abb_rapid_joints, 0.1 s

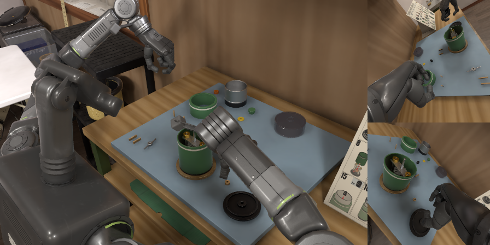R joints 133 55 -89 131 -91 78 -121, 420 -144 117, 0 0 -100, 94 34 0, 15, tips 16 25 106, 17 67 106, 6 44 73, -10 40 66, -21 39 59. L joints 115 51 -66 79 113 -94 -30, 536 254 185, -1 1 -100, -38 93 1, 4, tips 17 -33 107, 18 -61 108, 7 -43 74, -10 -40 66, -22 -39 60. Torso joints 150. Base. Camera -84 -587 745, 52 62 -59, 74 -67 -6
T_ROB_R: MoveAbsJ [133.0,55.5,-88.7,130.9,-90.7,78.5,-120.8], vmax, fine, tool0;
T_ROB_R: g_MoveTo 15.0;
T_ROB_R: Set_thumb [16.2,25.1,105.9];
T_ROB_R: Set_index [17.4,66.6,106.5];
T_ROB_R: Set_middle [5.9,43.6,73.4];
T_ROB_R: Set_ring [-9.9,40.3,65.6];
T_ROB_R: Set_little [-21.1,39.1,59.1];
T_ROB_L: MoveAbsJ [114.7,50.9,-65.9,79.4,113.3,-93.6,-29.6], vmax, fine, tool0;
T_ROB_L: g_MoveTo 4.3;
T_ROB_L: Set_thumb [17.4,-32.7,107.1];
T_ROB_L: Set_index [18.1,-61.1,108.1];
T_ROB_L: Set_middle [6.6,-43.0,74.4];
T_ROB_L: Set_ring [-9.7,-40.2,66.0];
T_ROB_L: Set_little [-21.6,-38.9,59.9];
Set_torso [149.6];
Set_base [0.0,0.0,0.0];

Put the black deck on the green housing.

T_ROB_R: MoveAbsJ [131.0,63.3,-90.0,133.1,-90.4,74.9,-130.8], vmax, fine, tool0;
T_ROB_R: g_MoveTo 19.8;
T_ROB_R: Set_thumb [16.9,22.5,106.4];
T_ROB_R: Set_index [16.9,71.4,107.4];
T_ROB_R: Set_middle [6.1,43.7,74.1];
T_ROB_R: Set_ring [-9.9,40.6,65.9];
T_ROB_R: Set_little [-21.3,39.4,59.7];
T_ROB_L: MoveAbsJ [115.0,50.8,-65.8,79.4,113.3,-93.7,-29.5], vmax, fine, tool0;
T_ROB_L: g_MoveTo 4.4;
T_ROB_L: Set_thumb [17.8,-32.3,106.9];
T_ROB_L: Set_index [18.1,-61.0,108.0];
T_ROB_L: Set_middle [6.3,-42.9,74.0];
T_ROB_L: Set_ring [-9.7,-40.7,65.4];
T_ROB_L: Set_little [-21.4,-38.9,60.0];
Set_torso [148.5];
Set_base [0.2,-0.1,0.0];
